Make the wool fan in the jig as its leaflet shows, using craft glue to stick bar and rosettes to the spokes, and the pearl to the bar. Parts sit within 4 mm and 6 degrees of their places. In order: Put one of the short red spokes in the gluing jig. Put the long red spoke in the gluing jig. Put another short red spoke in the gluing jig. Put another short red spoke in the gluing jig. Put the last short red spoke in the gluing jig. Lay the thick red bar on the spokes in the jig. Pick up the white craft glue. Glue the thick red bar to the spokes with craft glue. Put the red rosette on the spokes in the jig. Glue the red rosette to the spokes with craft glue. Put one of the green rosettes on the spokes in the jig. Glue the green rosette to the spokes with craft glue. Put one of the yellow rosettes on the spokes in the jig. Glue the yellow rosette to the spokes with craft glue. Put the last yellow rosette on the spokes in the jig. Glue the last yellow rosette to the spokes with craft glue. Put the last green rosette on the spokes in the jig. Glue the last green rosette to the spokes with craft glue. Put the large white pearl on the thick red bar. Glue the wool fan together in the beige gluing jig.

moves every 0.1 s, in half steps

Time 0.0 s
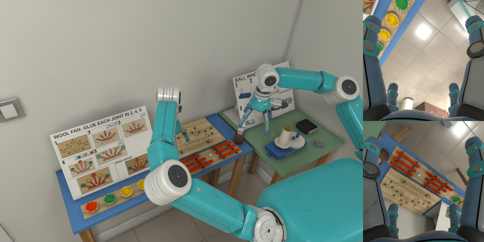C541 R578681463500600501408500460126t500427623i572500623m500572623r428500623e650641461 L490681426501600500592499540126t500573623i573500623m500427623r427500623e493642355

R501498498 L501498498
R511500501500498500500 L512500505500502500500
R527506506500496500500 L531506512500506500500
R552514513500492500500 L558514524500512500500
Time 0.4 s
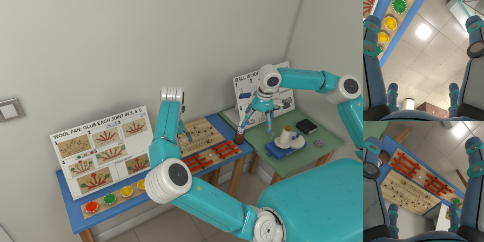C541 R582683464500600501409500458126t500427623i572500623m500572623r428500623e652641463 L495682428501600500593499537126t500573623i573500623m500427623r427500623e493641357

R573522520500490500500 L582520536500518500500
R589526523500488500500e590506535 L597524544500522500500e523478547
R595530525500486500500e597510531 L606528547500524500500e530474556
R600530526500484500500e600516528 L611530550500524500500e534478565
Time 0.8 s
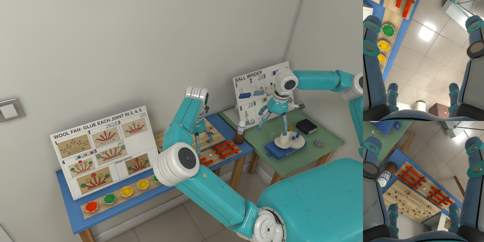C541 R601689469499600501414500450126t500427623i572500623m500572623r428500623e671643470 L516688438500600500598500521126t500573623i573500623m500427623r427500623e498637366

R600532528500484500500e601522524 L613530549502524499500e538482570
R602532527499484498500e601526515 L614532551502526499500e544486575
R602532526499484498500e598528508 L613530549502526499500e551490579
R602532526499484498500e598528499 L611530550500524500500e556496581
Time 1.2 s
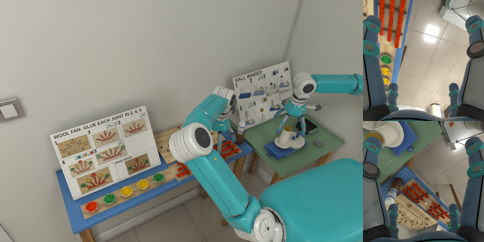C541 R623697475500600500420500439126t500427623i572500623m500572623r428500623e693648474 L540695449500600500600500502126t500573623i573500623m500427623r427500623e508634383

R600530526499486498500e598530493 L611528550500524500500e560500582
R598530527500486500500e594530486 L613530549499526498500e566506580
R591528525500486500500e586528480 L612530552501526498500e572514578
R575522519499488498500 L607530549502524499500
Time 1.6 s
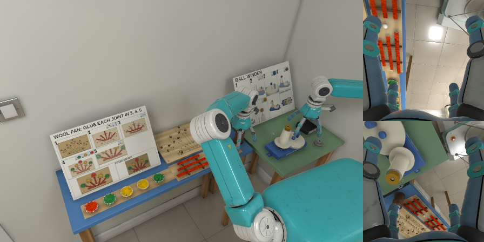C541 R642703480499600500427500432126t500427623i572500623m500572623r428500623e713654471 L562701459500600499599500486126t500573623i573500623m500427623r427500623e523635400

R554516513499492498500 L601528544502522499500
R533508507500494500500 L582522536500518500500
R513502502500498500500 L560514526500514500500
L536508514502508499500
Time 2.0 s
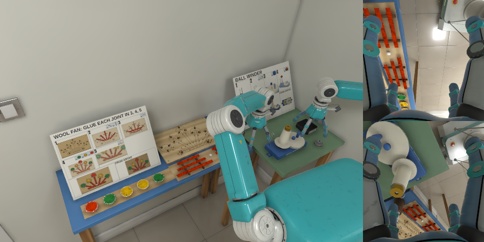C541 R650706482500600500430500429126t500427623i572500623m500572623r428500623e720657468 L581707468500600499596500471126t500573623i573500623m500427623r427500623e536640412

L514502506
hold
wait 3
R501496498 L499496498
R501494498 L499494496
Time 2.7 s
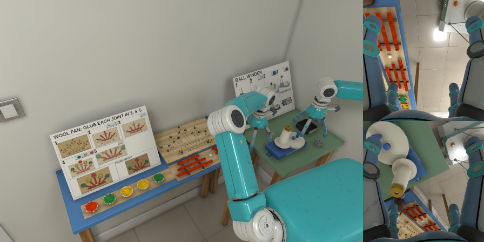C541 R649706482500600500430500429126t500427623i572500623m500572623r428500623e720657468 L582707469500600500596500471126t500573623i573500623m500427623r427500623e537641413

hold
L501494498
hold
hold
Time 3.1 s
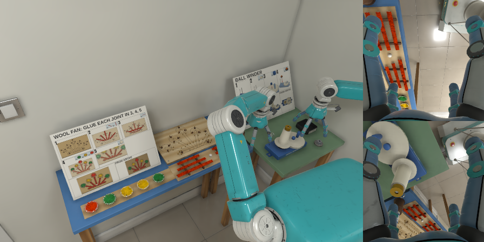C541 R650706482500600500430500429126t500427623i572500623m500572623r428500623e720657468 L581707468500600500596500471126t500573623i573500623m500427623r427500623e537641413

B500500501
B500500509
B500500523
L499498498 B500500539
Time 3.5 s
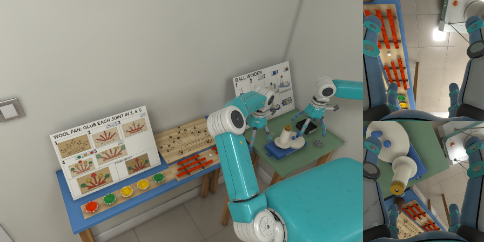C541 R647706483500600500431500427126t500427623i572500623m500572623r428500623e718657471 L579707467500600500597500474126t500573623i573500623m500427623r427500623e536641410

R497496497 B501502551
L498498499 B501503561
B501504568
B501507571
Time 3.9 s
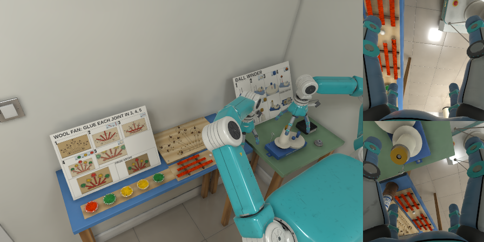C541 R628705486500600500445500416126t500427623i572500623m500572623r428500623e699657487 L564707459500600500600500491126t500573623i573500623m500427623r427500623e532641396

R499498498 L499498498 B501510568
B501512563
B501514557
B501517547
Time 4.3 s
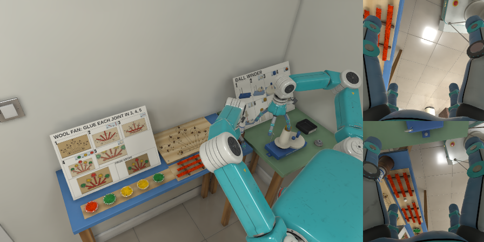C541 R608706487500600500461500408126t500427623i572500623m500572623r428500623e676657501 L550707449500600500600500509126t500573623i573500623m500427623r427500623e529641379

B501519535
B501520522
R504496499 L504496499 B504521513
B515522508
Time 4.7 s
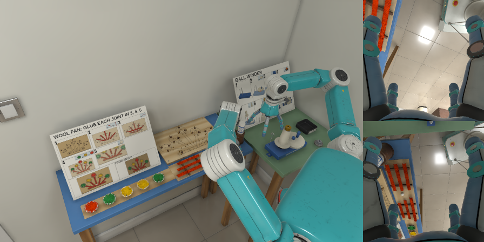C541 R600706486500600500468500405126t500427623i572500623m500572623r428500623e667657505 L545707443500600500599500517126t500573623i573500623m500427623r427500623e530641372

L498498501 B530522496
R493502504 B544520481
R500502508 B553519478
L502498501 B559518478
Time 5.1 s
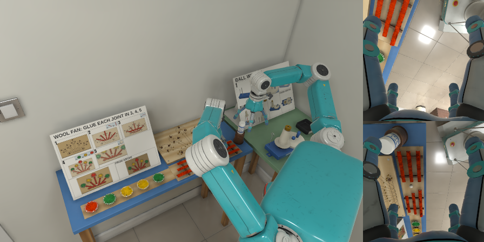C541 R582706495500600500473500404126t500427623i572500623m500572623r428500623e650657516 L529707449500600500598500521126t500573623i573500623m500427623r427500623e517641379

B560517478
B558516478
B550515478
R505496496 B538515478
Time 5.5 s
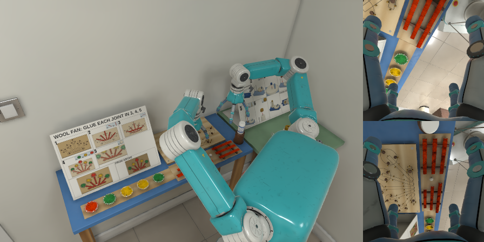C541 R563706508501600500473500404126t500427623i572500623m500572623r428500623e632657530 L511707463500600500598500522126t500573623i573500623m500427623r427500623e500641392

B523515477
B512515472
B508514467
L502496499 B509513463
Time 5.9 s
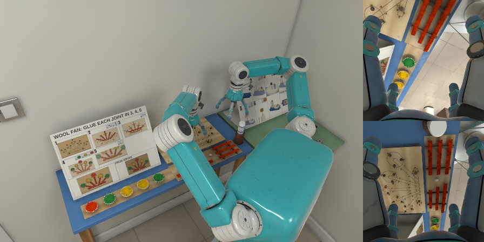C541 R566705512500600500468500405126t500427623i572500623m500572623r428500623e635657531 L511707469500600500599500517126t500573623i573500623m500427623r427500623e495641400

B510512450
R501500502 B512511434
L506498500 B513509426
B514507421
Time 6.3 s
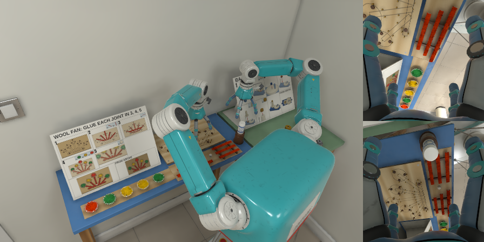C541 R579705515500600500455500411126t500427623i572500623m500572623r428500623e650657524 L519707482500600500600500502126t500573623i573500623m500427623r427500623e493641415

R500498500 B514505419
B514503420
L502496499 B513501429
B511498442
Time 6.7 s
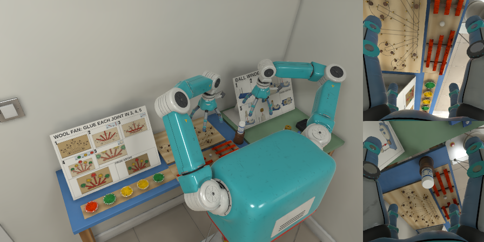C541 R597705517500600500439500421126t500427623i572500623m500572623r428500623e670657511 L531707496500600500599500484126t500573623i573500623m500427623r427500623e494641437

B508497456
B505495473
R499496498 L499498498
R498496499 L497498497
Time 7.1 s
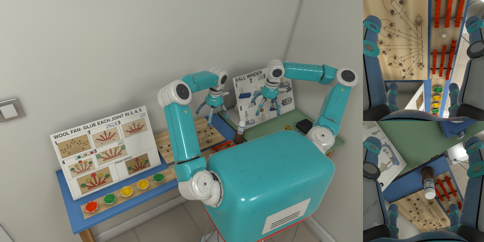C541 R607706518500600500430500428126t500427623i572500623m500572623r428500623e678657504 L539707503500600500596500472126t500573623i573500623m500427623r427500623e496641447

L499496496
hold
hold
hold
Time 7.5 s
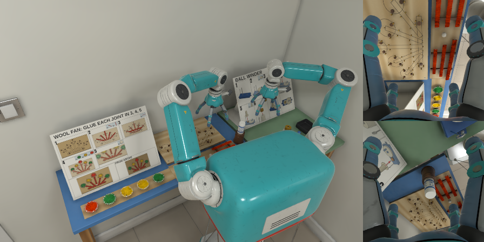C541 R607706518500600500430500428126t500427623i572500623m500572623r428500623e678657505 L539707503500600500596500472126t500573623i573500623m500427623r427500623e495641447

L499500496t500499500i499500500m500501500r501500500 B500500500
L492512488t500491500i491500500m500509500r509500500
L483526478t500488500i488500500m500512500r512500500
L471544465500498500500t500489500i489500500m500511500r511500500
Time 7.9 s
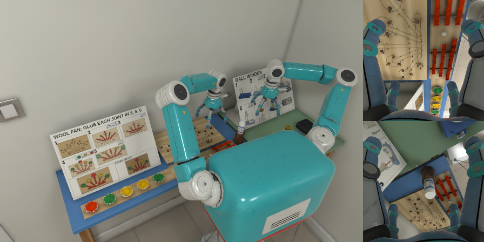C541 R607706518500600500430500428126t500427623i572500623m500572623r428500623e678657504 L537710501500600500596500472116t500565624i565500624m500435624r435500624e493641446

L463562455t500492500i489500500m500511500r511500500
L457572446t500494500i489500500m500511500r511500500
L453576441500498500500t500495500i489500500m500511500r511500500e454508480
L450580440t500495500i489500500m500511500r511500500e459508483
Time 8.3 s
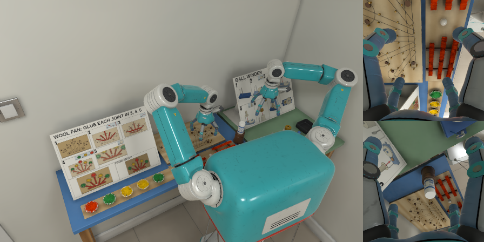C541 R607706518500600500430500428126t500427623i572500623m500572623r428500623e677657505 L528725490500600500597500474094t500556624i552500623m500448623r448500623e483642442

L453580441500498500500t500494500i489500500m500511500r511500500e462512486
L457578448t500492500i489500500m500511500r511500500e469518493
L464574457500498500500t500491500i488500500m500512500r512500500
L479560473t500491500i488500500m500512500r512500500
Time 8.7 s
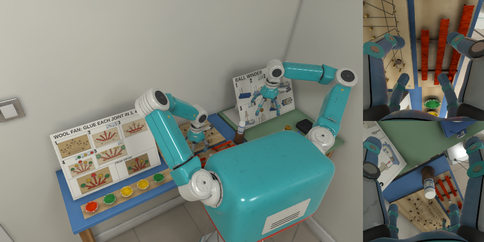C541 R607706518500600500430500428126t500427623i572500623m500572623r428500623e677657505 L519741480500600500597500475076t500549624i541500624m500459624r459500624e476646441

L492542488t500492500i488500500m500512500r512500500
L499522496t500489500i487500500m500513500r513500500
Lt500488500i494500500m500506500r506500500
Lt500487499i494500499m500506499r506500499
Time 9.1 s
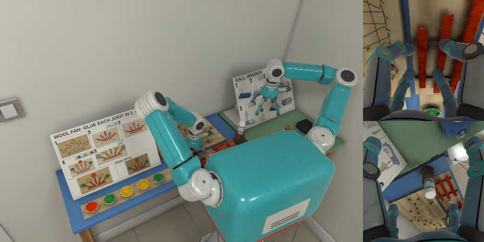C541 R607705518500600500430500428126t500427623i572500623m500572623r428500623e677657505 L517749478500600500597500475048t500535624i526500624m500474624r474500624e475649443

Lt500492499i497500499m500503499r503500499
Lt500497498i491500497m500509497r509500497
Lt500497500i498500500m500502500r502500500
Lt500496501
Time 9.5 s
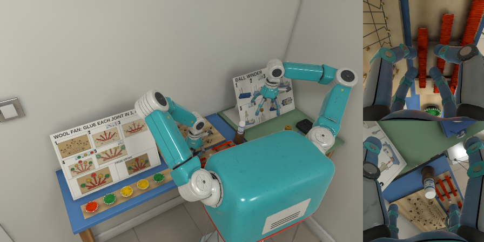C541 R607705518500600500430500428126t500427623i572500623m500572623r428500623e677657505 L517749478500600500597500475034t500527622i521500622m500479622r479500622e475648443

Lt500497501
Lt500499500i499500500m500501500r501500500
L497504497t500498500i501500500m500499500r499500500
L488516495
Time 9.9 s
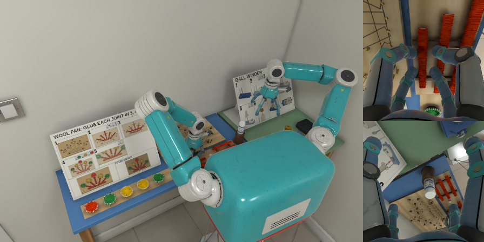C541 R607705518500600500430500428126t500427623i572500623m500572623r428500623e677657505 L517750478500600500597501475032t500524623i522500623m500478623r478500623e475649443

L486524494t500499500
L490524495
L497518497499500498500
hold
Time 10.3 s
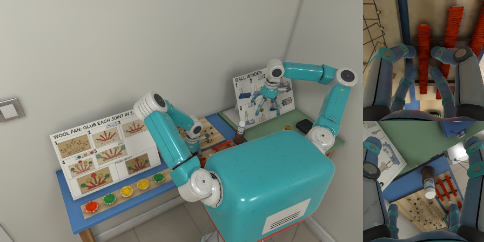C541 R607706518500600500430500428126t500427623i572500623m500572623r428500623e677657505 L515755477500600500597500475032t500523623i523500623m500477623r477500623e474652444

L500500500500500500500
L502496499
hold
hold
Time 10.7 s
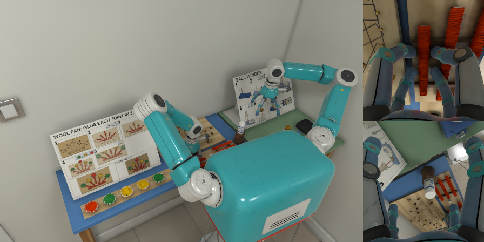C541 R607705518500600500430500428126t500427623i572500623m500572623r428500623e677657505 L515755477500600500597500475032t500522623i523500623m500477623r477500623e474652444

Lt500497500i497500500m500503500r503500500
Lt500496500i496500500m500504500r504500500
Lt500495500i496500500m500504500r504500500
Lt500495500i495500500m500505500r505500500
Lt500495500i495500500m500505500r505500500
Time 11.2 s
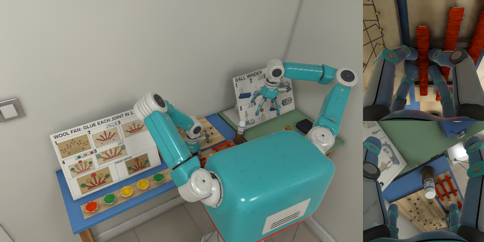C541 R607706518500600500430500428126t500427623i572500623m500572623r428500623e677657505 L515755477500600500597500475023t500518623i519500623m500481623r481500623e474652444

Lt500501500i500500501m500505500r505500500
Lt500498499i497500499m500503499r502500499
Lr502500498
hold
Lr502500499
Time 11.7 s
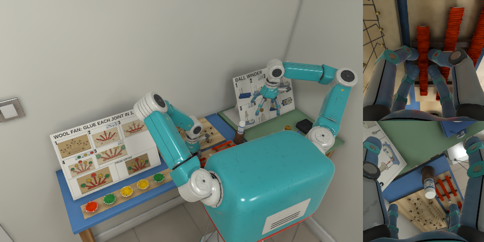C541 R607706518500600500430500428126t500427623i572500623m500572623r428500623e677657505 L515755477500600500597500475021t500517623i518500623m500482623r482500623e474652444

hold
L499490498
L500480500
L511470515500490500500
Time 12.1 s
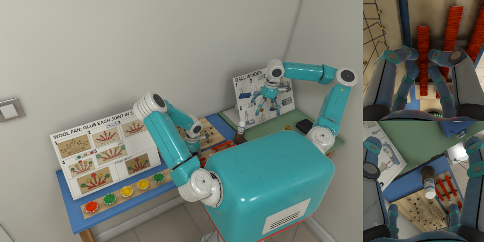C541 R607706518500600500430500428126t500427623i572500623m500572623r428500623e677657505 L515753477500600500597500475021t500517623i518500623m500482623r482500623e474651443

L522464537500480500500e524488509
L537470566500470500500e547498530
L550482589501462502500e558518547
L556492602501456502500e567534555
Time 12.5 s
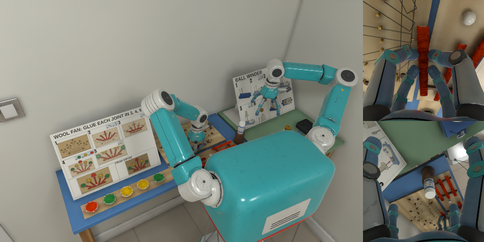C541 R607705518500600500430500428126t500427623i572500623m500572623r428500623e677657505 L522748491500600500600500496021t500517623i518500623m500482623r482500623e482651449

L557496604500456500500e571540554
L554502596500458500500e571546549
L550506589502462499500e570552544
L537514568502470499500e558548533
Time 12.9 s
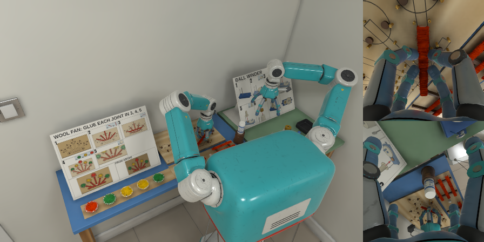C541 R607706518500600500430500428126t500427623i572500623m500572623r428500623e677657505 L534748512500600499596500527021t500517623i518500623m500482623r482500623e498661460

L525518547502478499500e541542523
L511510524502488501500
L504502505
L502498499502500499500
